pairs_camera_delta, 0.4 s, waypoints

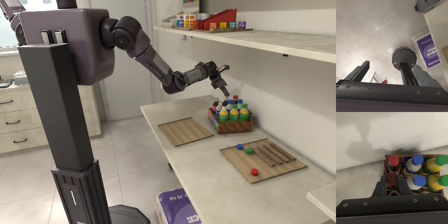R 367 -118 1319, 60 68 43, 17 41 -89, 29. L -563 -419 1276, 4 91 42, 96 8 -26, 110. Base. Camera 647, -4 -91 -42

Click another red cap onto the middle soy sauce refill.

R: position x=+1 y=+20 z=+10 grip=-29 | L: position x=+0 y=+0 z=+0 rotation rx=-0.1 ry=+0.0 rz=+0.1 | base forward=+0 left=+0 turn_left=+0.0
